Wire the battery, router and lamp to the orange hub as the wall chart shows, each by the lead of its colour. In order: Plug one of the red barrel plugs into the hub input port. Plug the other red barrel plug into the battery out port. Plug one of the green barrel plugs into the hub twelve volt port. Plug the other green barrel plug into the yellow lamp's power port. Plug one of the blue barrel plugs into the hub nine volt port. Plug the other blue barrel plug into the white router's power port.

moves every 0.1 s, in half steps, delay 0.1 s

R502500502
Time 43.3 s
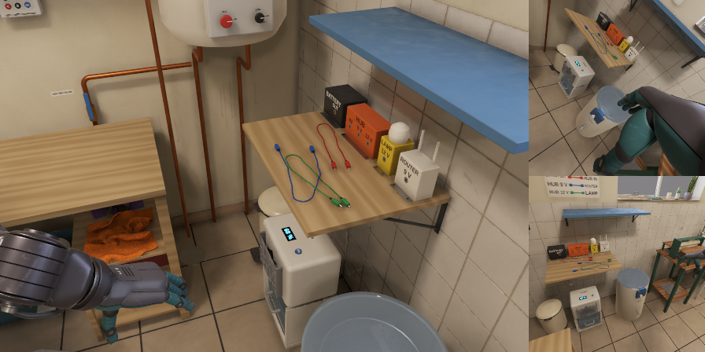C535 R451634349501600501578499563093t515490622i521603619m504605623r487605619l472601598e411592339

hold
Re500500498
R500502502e500500502
Re498498502
Re498498500
Re498494502
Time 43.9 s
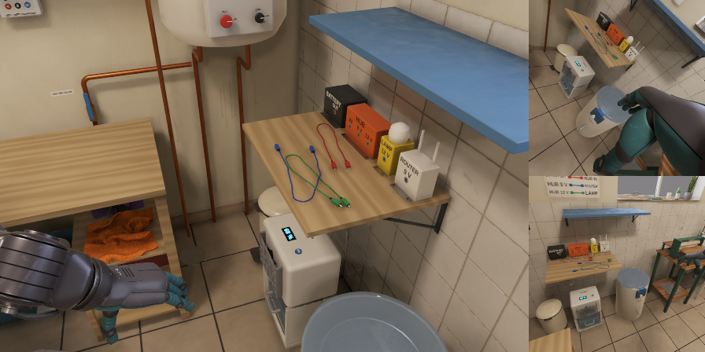C535 R451634349501600501578499563093t515490622i521603619m504605623r487605619l472601598e410591339

Re498494500
Re498494502
Re498494502
Re498494502
Re498492502
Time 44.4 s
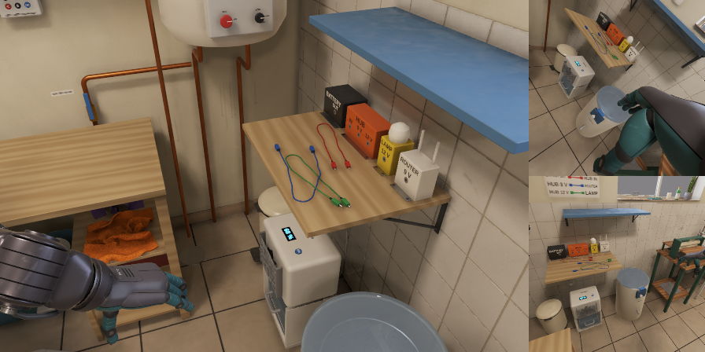C535 R451634348501600501578499563093t515490622i521603619m504605623r487605619l472602598e410590339

Re498492502
Re498492502
R500498502e498492502
Re498492502
hold
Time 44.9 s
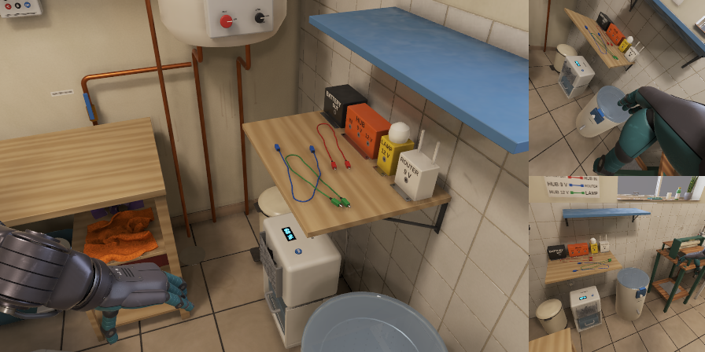C535 R451634348501600501578499562093t515490622i521603619m504605623r487605619l472602598e410588339

Re498496502
R502498502
hold
hold
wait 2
B503499500
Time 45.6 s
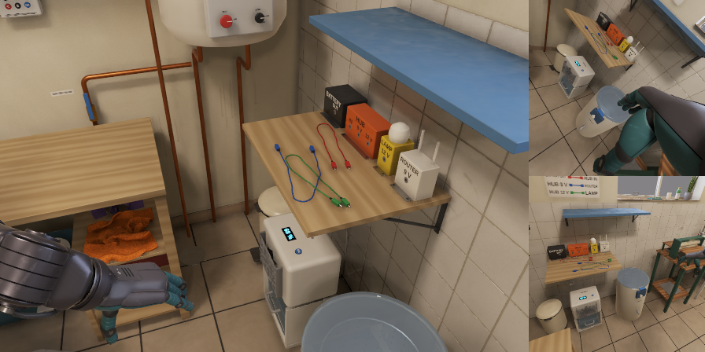C535 R451634348501600501578499562093t515490622i521603619m504605623r487605619l472602598e410587339

B510496500
B518493500
B527489500
B535486500
B542483500
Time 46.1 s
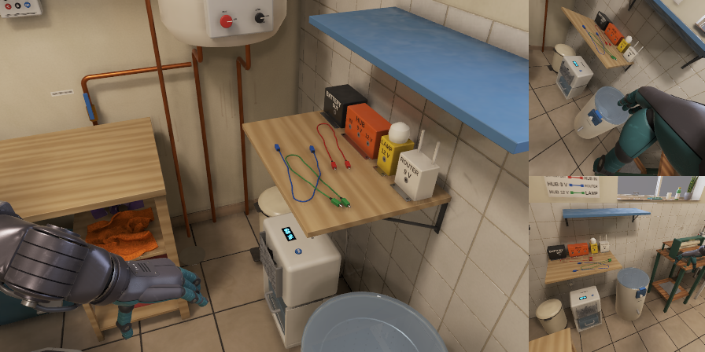C535 R460633351501600501578499562093t515490622i521603619m504605623r487605619l472602598e421587343

R502500502 B548481500
B554479500
B559477501
B563475501
B565474500
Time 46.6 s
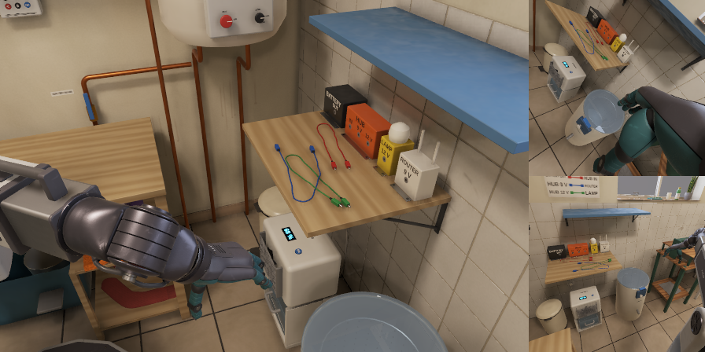C535 R489634361501600501578499563093t515490622i521603619m504605623r487605619l472602598e451587353

B567474500
B568474500
B567474500
B564474500
B562475501
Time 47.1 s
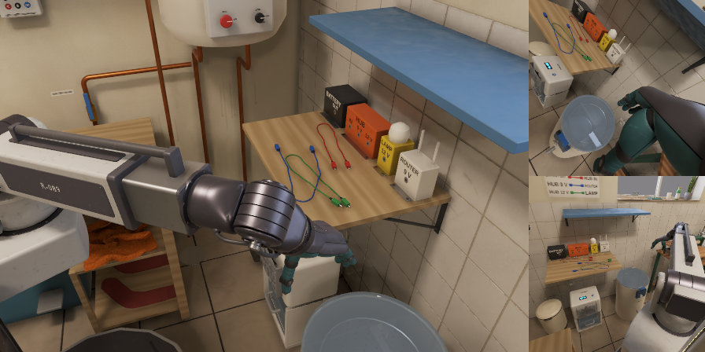C535 R528634373501600501578499563093t515490622i521603619m504605623r487605619l472602598e486587364

B558477501
B552480500
B546482500
B540484500
B532487500
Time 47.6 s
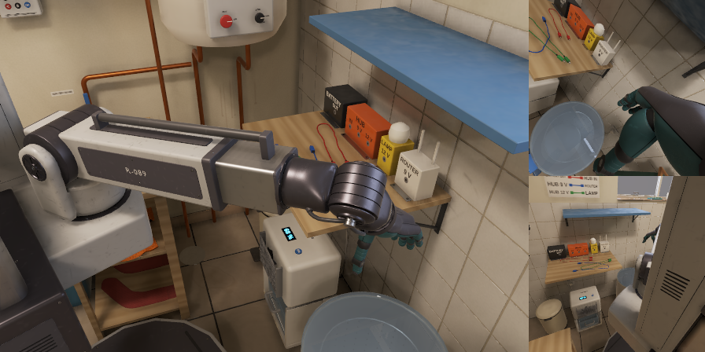C535 R555634382501600501578499563093t515490622i521603619m504605623r487605619l472602598e513587372

B524491500
B515494500
B507497500
hold
hold
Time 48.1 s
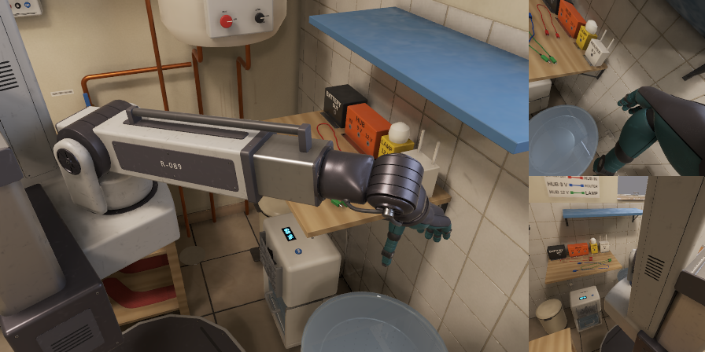C535 R563634384501600501578499563093t515490622i521603619m504605623r487605619l472602598e521587375

hold
hold
R506508521500514500500t500501500i500499500m500499500r500499500l500499500
R510518541500530502500t500505500i500496501m500495500r500495500l500497502
R514528562500544502500t500508500i500493502m500492500r500492500l500495503
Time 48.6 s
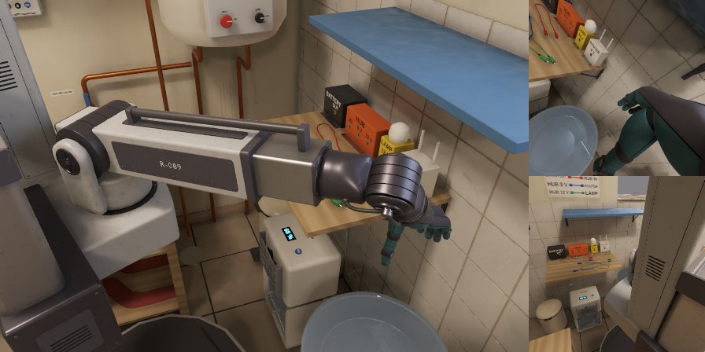C535 R563635386501600501582499557093t515491622i521603619m504604623r487605620l472601599e520589380

R519532574500554502500t500510500i500491503m500490500r500490500l500493504
R521536580500560502500t500511500m500489500r500490500l500493503
R519536582500562502500t500511500i500494501m500489500r500490500l501493503
R517534582500562500500t500511500i500493501m500489500r500489500l501492503
R515534584500562500500t500509500i500491501m500489500r500489500l500493502
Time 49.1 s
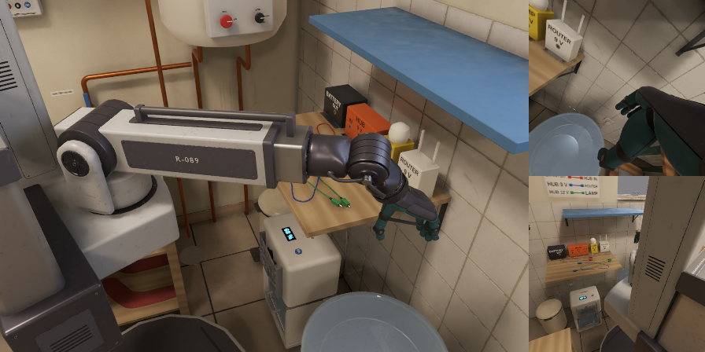C535 R567644405498600502599502510068t515506622i521591622m504588623r487589620l472591604e517596406

R509534583502560500500t500507500i500490501m500489500r500489500l500492502
R504534585502560500500t500505500i500490500m500489500r500489500l500492502
R500530584502562500500t500505500i500489500m500495500r500495500
R496530584502562500500t500505500i500491500m500496500r500496500l500494501
R490530583502562500500t500507500i500497500l500498500
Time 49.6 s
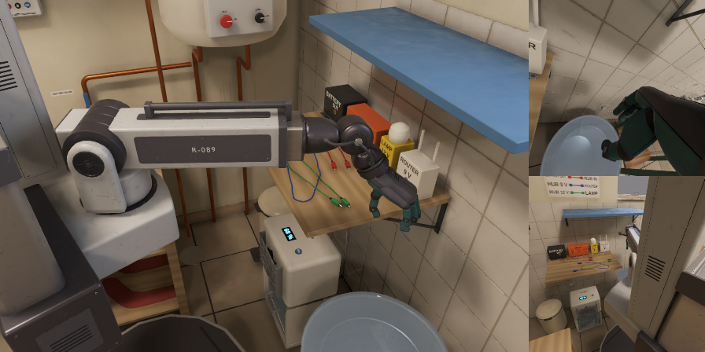C535 R568653429499600505587503451041t515518622i521574623m504574623r487574620l472578607e518602435

R486528583504562500500t500500499i500497500l500496501
R482526585504562500500t501514496i499489498m500494498
R482522585504560500500t500501500i500499500m500500499
R480520587504560498500t500505500i500498500m500499500
R478518588506560499500t499496502i500505501m500503501
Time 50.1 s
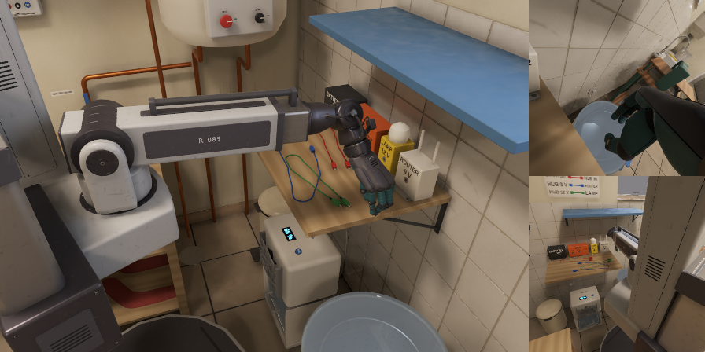C535 R563659451504600508548505412030t515525621i521569623m504571622r487573620l472574608e521607462

R476514590506560499500i500503500
R476510590506560501500
R474506592506560501500t500499500
R473502594504560498500
R475500594504560498500
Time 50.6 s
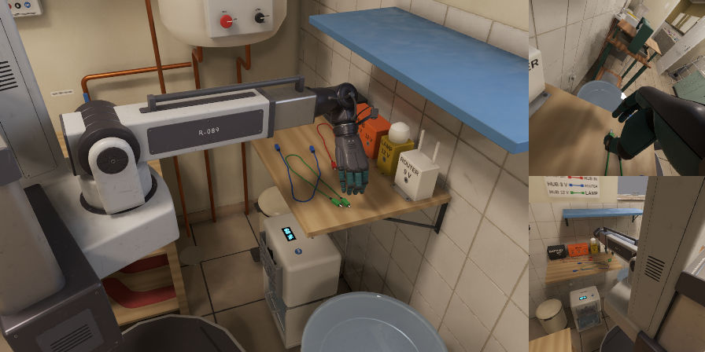C535 R557662472511599508501508400034t515523622i521572623m504572623r487573620l472574608e526609487

R475500594504560498500
R480500589506560497500
R484502585507560495500
R490504571505554494500
R495508554504546496500
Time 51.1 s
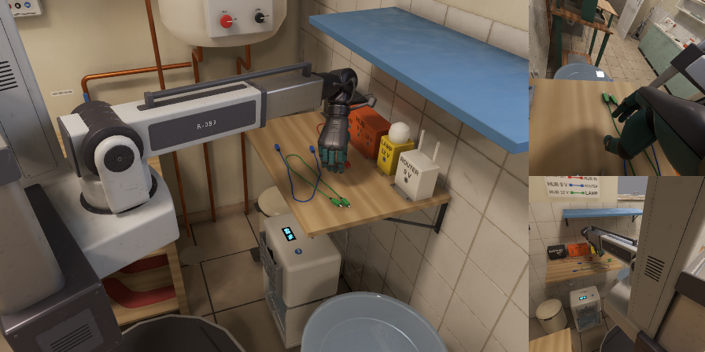C535 R551662496520598502450512414034t515523622i521572623m504572623r487573620l472574608e533609507

R499516534504532498500
R503522516502518502500
R501516506
R502506500
R502500500502500500500
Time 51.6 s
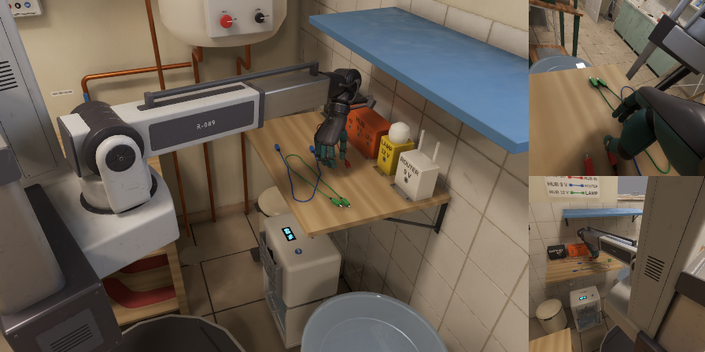C535 R551665502521598499434513426034t515523622i521572623m504572623r487573620l472574608e536612511

hold
R502500500 B501501500
B503509500
B507521500
B509529500
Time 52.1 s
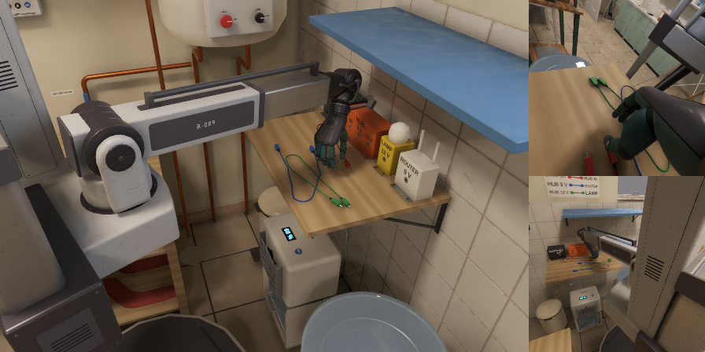C535 R550665505521598500434514427034t515523622i521572623m504572623r487573620l472574608e535612514

B509526500
B505514500
hold
hold
hold
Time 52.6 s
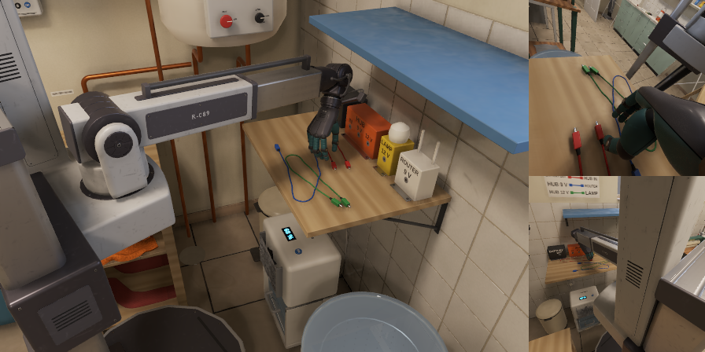C535 R547665512521598499434514426034t515523622i521572623m504572623r487573620l472574608e533612521

hold
hold
hold
hold
R512508505498500504500
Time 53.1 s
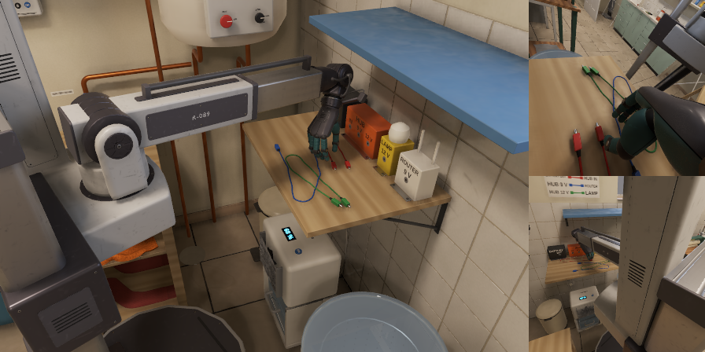C535 R547665513521598499434514426034t515523622i521572623m504572623r487573620l472574608e532612521

R521518510495502508500
R521530510495502510500
R513536507495502508500
R508532503
R504524500498500502500
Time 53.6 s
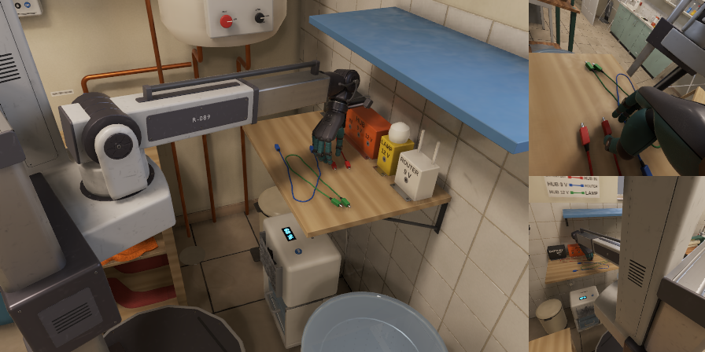C535 R551672514515599495432507427034t515523622i521572623m504572623r487573620l472574608e539619525

R500518500
R500514500
R502508500
hold
hold
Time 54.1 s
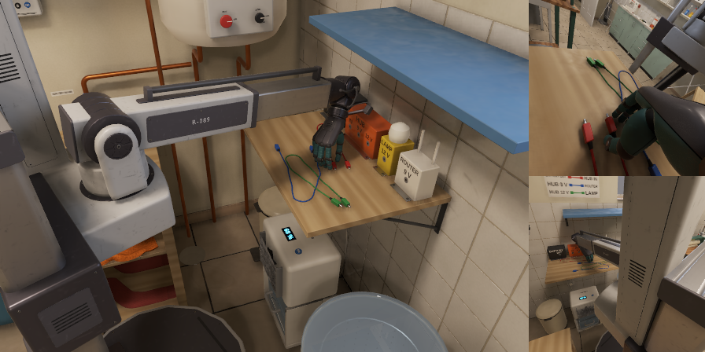C535 R551675514514599495432506427034t515523622i521572623m504572622r487573620l472574608e540622525

R504502500t500504500i500498500m500498501r500495500l500498500
R504500500t500507500i500494500m500494501r500494500l500494500
Rt500505500i500491500m500491500r500494500l500491500
R502504500t500505500i500494500m500495500r500494500l500495500
Rt500504500i500496500m500495500r500495500l500495500
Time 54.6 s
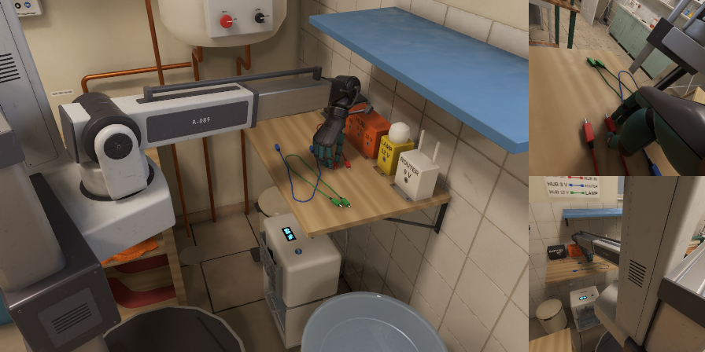C535 R551675514514599495432506427020t515529622i521564623m504565623r487565620l472566608e540622525

R502502500500498500500t500504500i500497500
R502502500500488500500t500505498i500497499m500499499r500496500l500495500
R502502498500476500500t502515494i500491498m500497498
R500502498500470500500t503522490i499487497m500495498
R500500498500470500500i499488496
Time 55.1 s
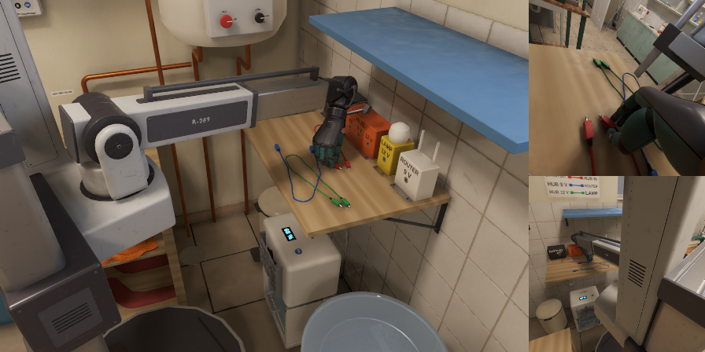C535 R551675514515599497445506416006t515540619i521562623m504560621r488560620l472561608e536622526

Rt502513494i499486496m500497499
Ri500488496m500497499r500497500l500498500
R502500500500510500500t501506498i500491498m500499500
R502500502500522500500t501505499i500492498l500497500
R502500502500526500500t501503500i500493499
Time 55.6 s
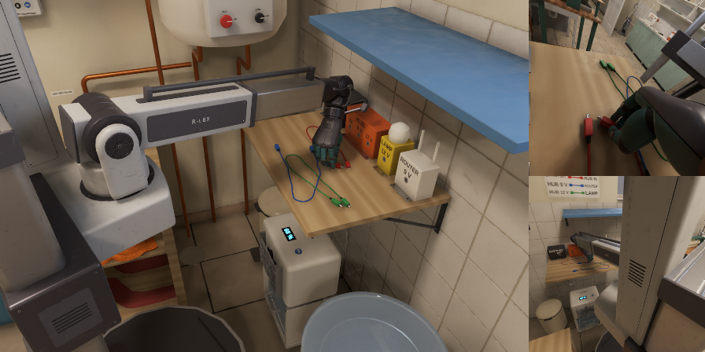C535 R551675514515599497443506418007t515539619i521561623m504560622r487557620l472559608e536622526

R502500500500524500500t502506498i500492498r500498499
R502500500500518500500t503513495i499489497m500497499
R502502500502512500500t503516493i499488496m500496499l500499500
hold
R502500500500502500500r500499500
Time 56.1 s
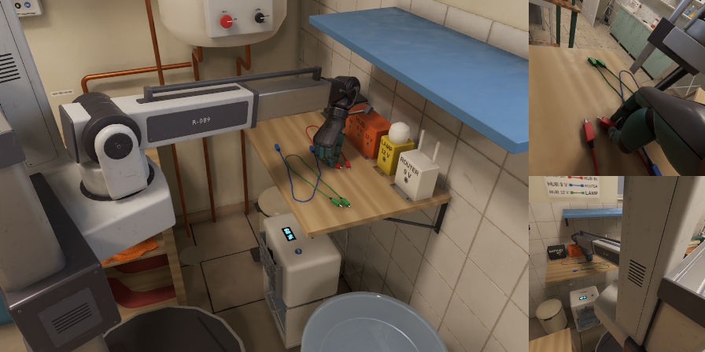C535 R551675514514599495432506427006t515539620i521560622m504558621r487556619l472557608e540622525

hold
hold
R500498500
R500492500
R500482498502494496500
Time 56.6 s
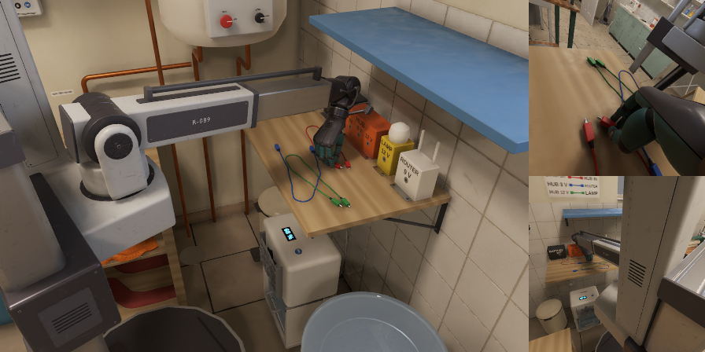C535 R551674514515599495432506427006t515539620i521561622m504558622r487556620l472557607e540621525

R500472498505488494500
R496454504504478496500
R489442511500470498500
R471446528498460500500
R454460542494452501500t503518492i499486496m501496498
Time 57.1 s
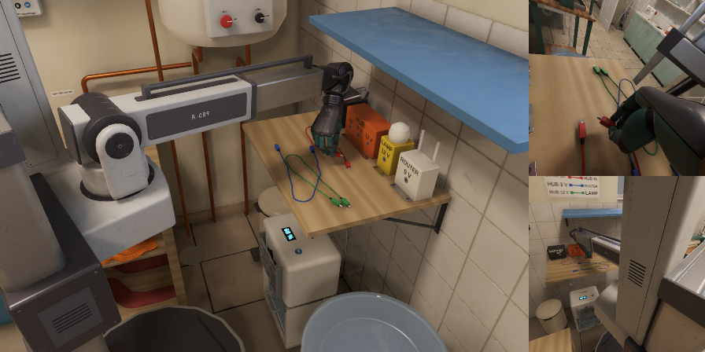C535 R546662518517598501455509411006t515539620i521561622m504558622r487556619l472557607e530610527

R445474549491448505500t503520490i499484495m501495498
R445488549489448507500t504522489i499483495m501494498
R448498545492446503500
R448504541496444502500t504522489i500482494r500499500
R446506541498442502500t504523488i500481494m500493497r500498500l500499500
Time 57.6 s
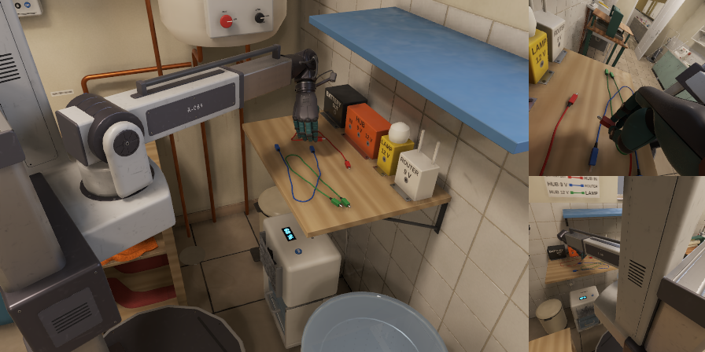C535 R533660530514599501498502400005t515540620i520561622m505558622r487555619l472557607e507609538

R448508541498446500500
R458512542498458500500
R468516541498472500500
R483516533500486500500
R492514519t503517493i499486496m500495498r500499500l500499500
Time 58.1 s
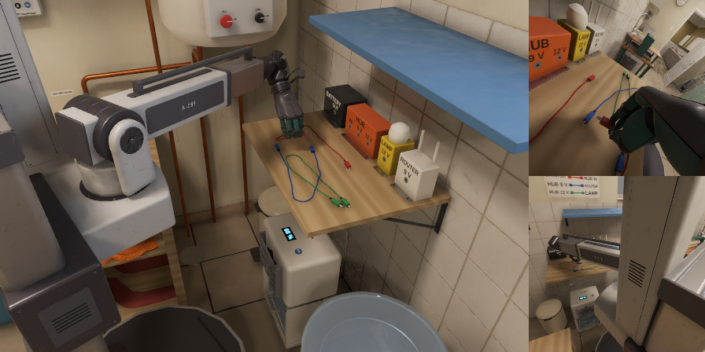C535 R523663541514599504531500405005t515539620i521560622m504558622r487554620l472556607e490612543

R499508508
hold
R502500500
hold
hold
hold
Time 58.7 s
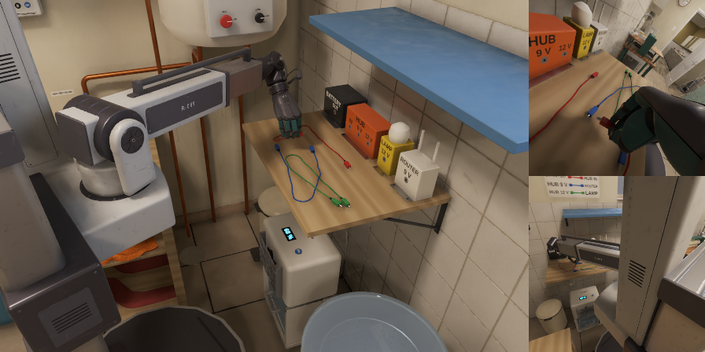C535 R522664542513599504531500405005t515538621i520560622m504557622r487554620l472555607e490613544

hold
R504500498
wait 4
B506499500
B518495500
B533490500
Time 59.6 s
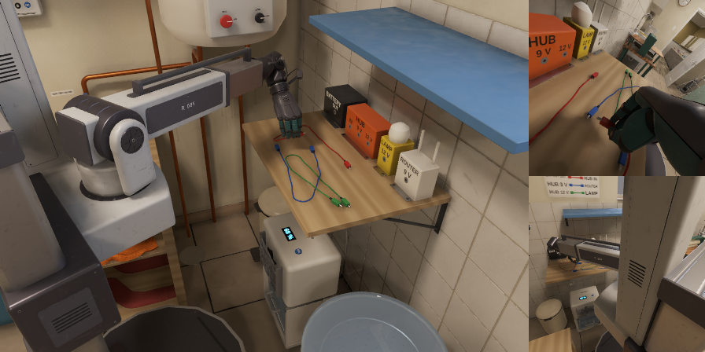C535 R524663542514599504531500405005t515538621i520560622m504557622r487554620l472555607e493613546

B543487500
B545487500
B539489500
B527492500
B513496500
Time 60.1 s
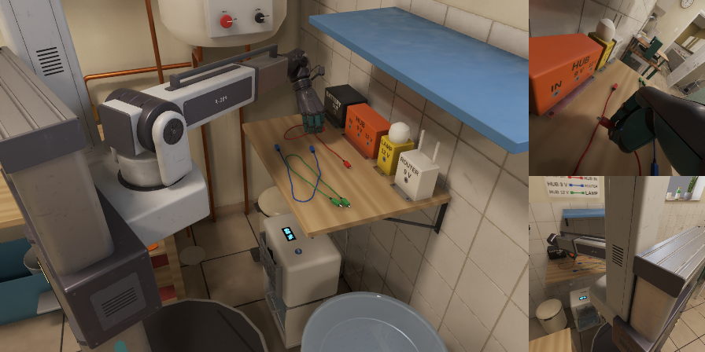C535 R545664551513599504531500405005t515538621i520560622m504557622r487554620l472555607e512613553

hold
hold
hold
hold
hold
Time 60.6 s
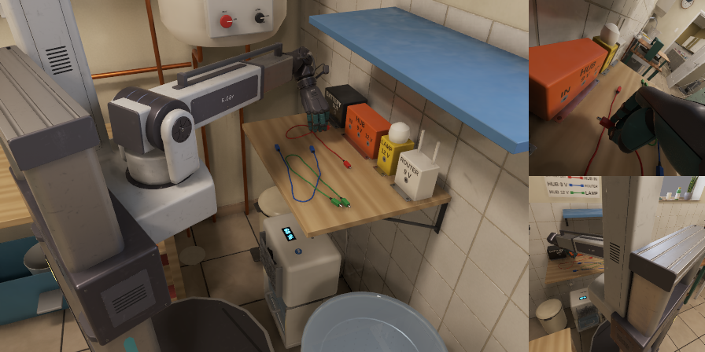C535 R546664551513599504531500405005t515538621i520560622m504557622r487554620l472555607e513613554

hold
hold
R514502503500502502500
R526506506500504504500
R539510510500506504500
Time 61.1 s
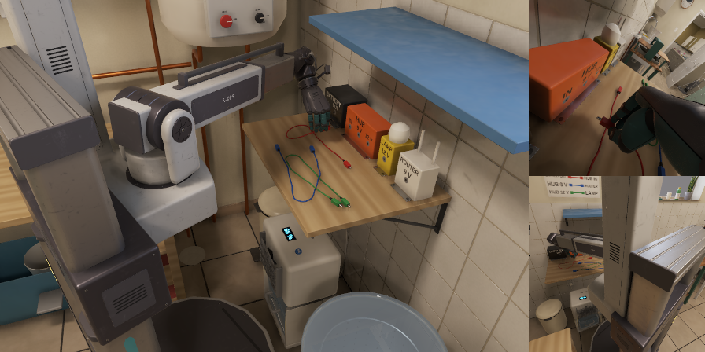C535 R549665552512599504529500404005t515538621i520560622m504557622r487554620l472555607e516613555

R547510512498506504500
R549508512
R545504512500502502500
R535502509
R526500506
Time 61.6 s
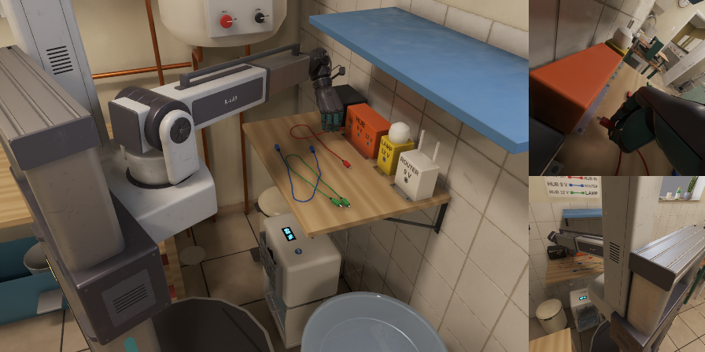C535 R559666555510600503526500403005t515538621i520560622m504557622r487554620l472555607e528615560

R520500506
R518498506
R516500503
R514500501
R512500501
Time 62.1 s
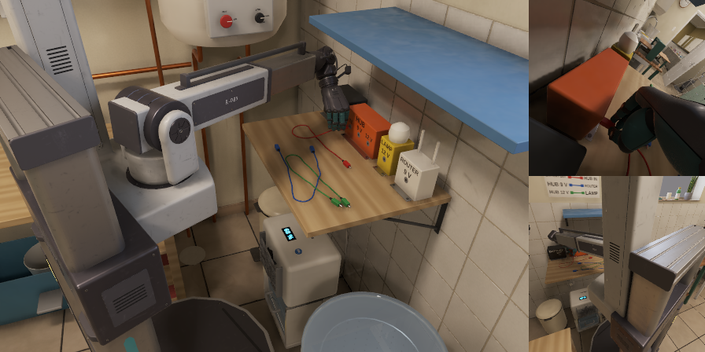C535 R563666556510599503526500403005t514538621i520560622m504557622r487554620l472555607e532615561

R512500503t503520491m500495498
R510500503t504522490i500484495m500494498
Rt505525488i500483494m500493498
Rt505526487i500482494m501493497
Rr500499500
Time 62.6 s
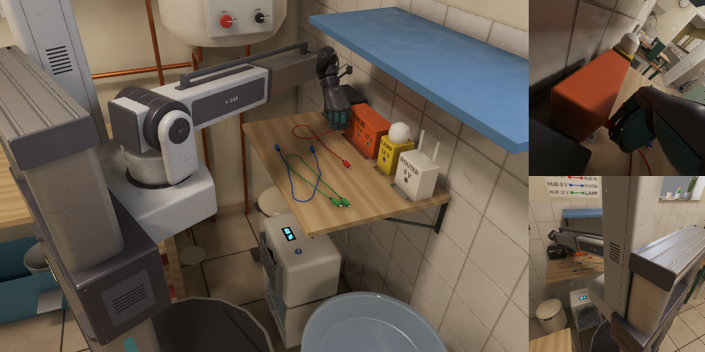C535 R563666557510600503526500403005t513539621i520560622m504557622r487554620l472555607e532615562

Rl500499500
hold
R508500501
R512500501
R516500503
R518500506
R520502506
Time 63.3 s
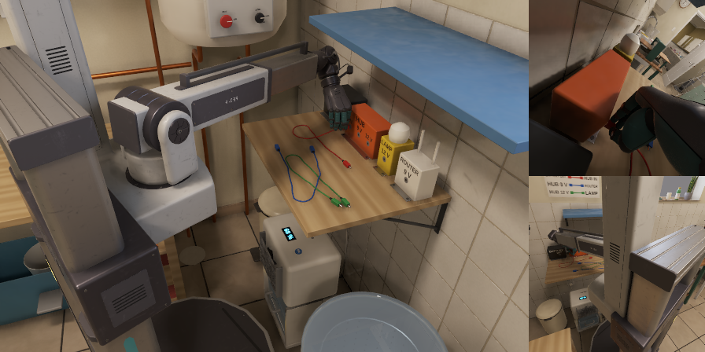C535 R564666557509600502526500403005t512539620i520560622m505557622r487554620l472554607e534615562

R522502506
R518502504
hold
hold
hold
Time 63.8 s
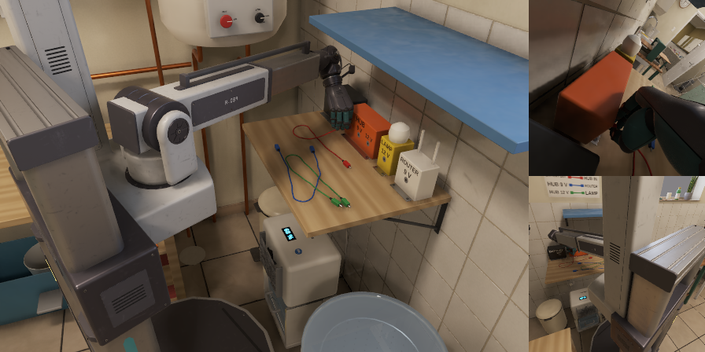C535 R566666557509600502526500403005t511539620i520560622m504557622r487554620l472554607e535615563

R518502506
R522502506
hold
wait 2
R512504503
R504504500
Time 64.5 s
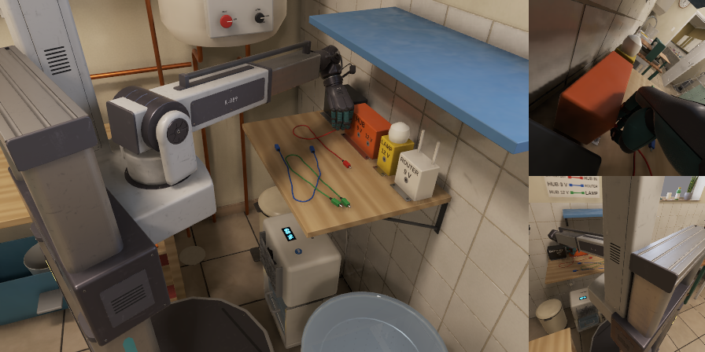C535 R566666557509600502525500403004t510539620i520560622m504558622r487554620l472554607e536615563

R502504498
R500504498
hold
Rm500492497r500498499
R504502500t506518492i500487496m500496498r500501500l500503500
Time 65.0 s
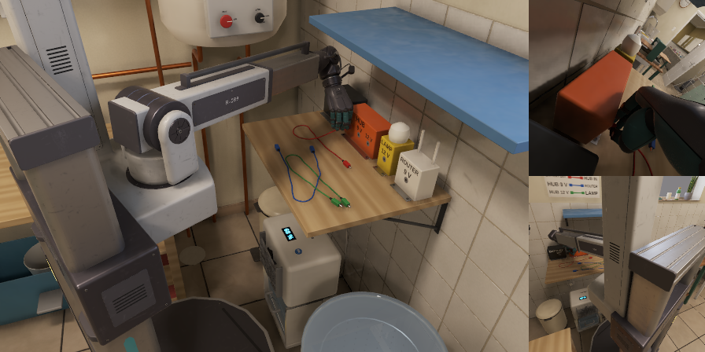C535 R565666557510599503526500403004t511539621i521560622m504557622r487554620l472554607e534615562

R506502501t504503498i500497499m500503500r500508500l499508501
Rt504493501i500504501m500507501r500513500l500509501
Rt504491502i500505501m500508501r501511500l501509500
Rt503491502i500505501m500507501r501505499l501506500
Rt500495501i500502500m500502500l500504500
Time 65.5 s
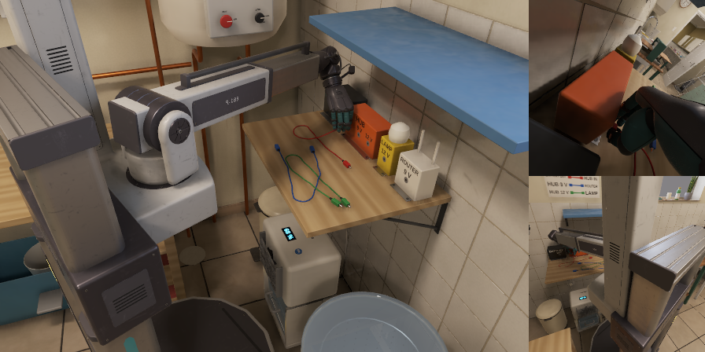C535 R566666557510599503526500403021t516530622i521566623m504566623r488566620l473566608e534615562

R492490495t500499500
R481482492l500502500
R459476486
R442476481
R432480478
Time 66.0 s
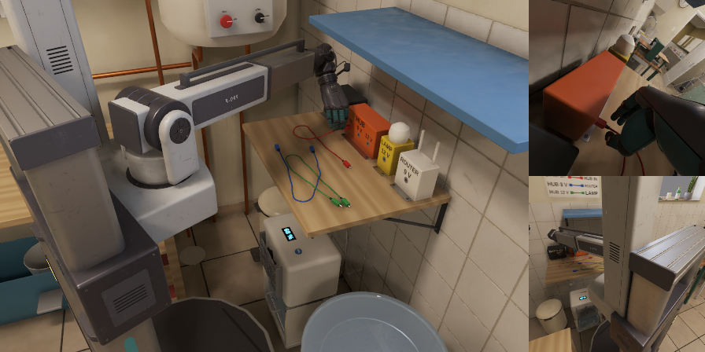C535 R556661554510599503526500404021t516530622i521565623m504566623r488566619l473568608e527611559

R434484478
R449488483
R467492489
R484498495
hold
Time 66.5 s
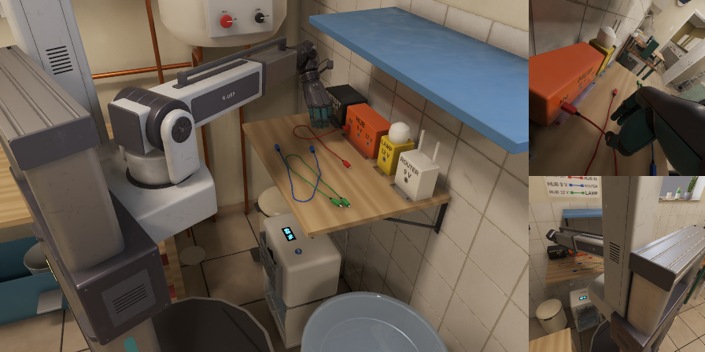C535 R546659551510599503526500404021t516530622i521565623m504566623r488566619l473568608e515609555

hold
hold
hold
R507500485502516500500t499497500i500504500m500503500r500504500l500503500
R513500469504532498500t499496500m500504500r500505500l500504500
R518502453506546497500
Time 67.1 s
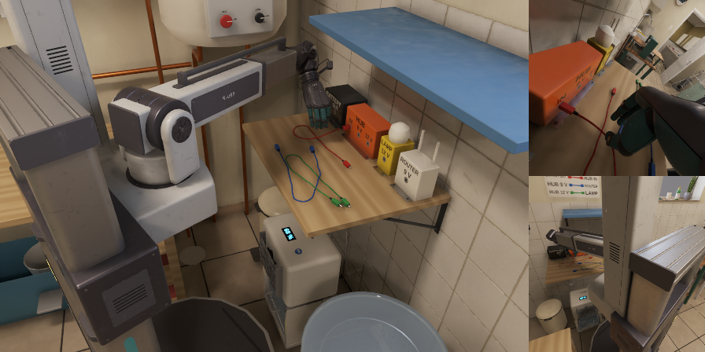C535 R546659549510599503519501402024t515528622i521567623m504567623r488568619l473570608e519609553

R521502444506558497500t500498500
R526502438509564495500i500501500
R526502436509562493500
R526506432509560493500
R529510428509556493500
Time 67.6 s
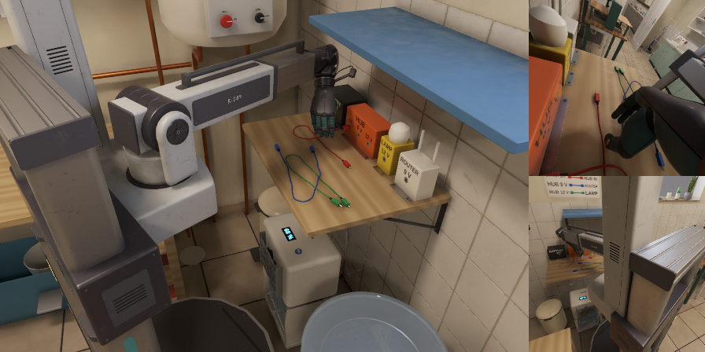C535 R552660534517598503467509406029t515526622i521570623m504569623r488571619l473572608e533608540

R528518430502542496500
R526522436498524500500
R520520452496510504500
R515516467
R509508485498500502500
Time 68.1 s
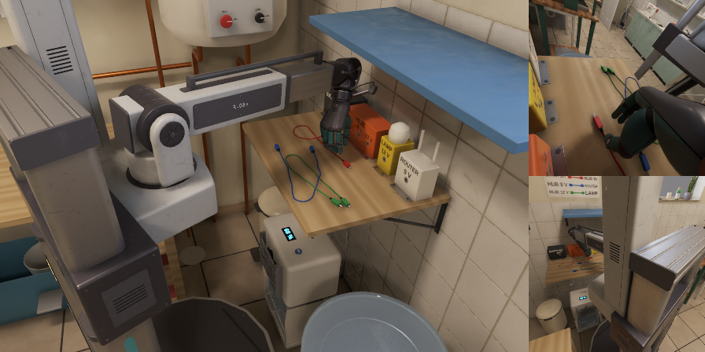C535 R558665518519598499443511418029t515526622i521570623m504570623r488571619l473572608e542612527

hold
R500500500
hold
hold
hold
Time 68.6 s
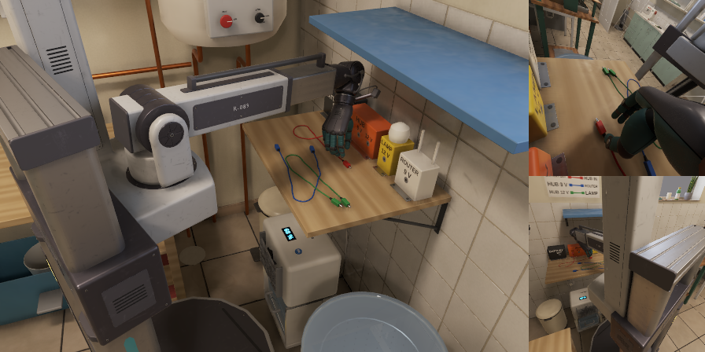C535 R559665517519598499443510418029t515526622i521570623m504570623r488571619l473572608e542612527

R508510497498504504500t500501500i500499500m500499500r500499500
R515520493495508508500
R515530493495508508500
R511536495495506506500
R506532497496504504500
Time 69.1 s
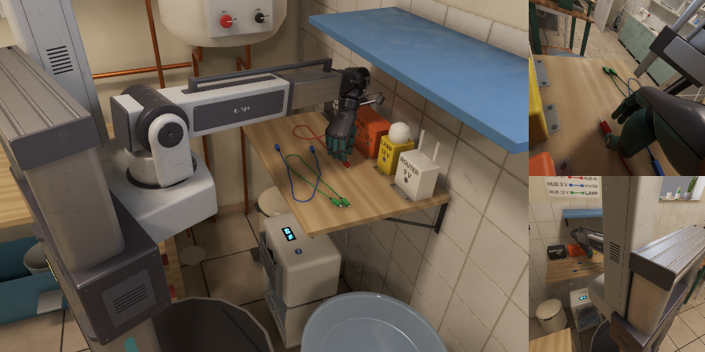C535 R561672515513599494438504421027t515526622i521569623m504569623r488570619l473572608e548618528

R504524500498502504500
R502516500
R500512500
R500508500
hold
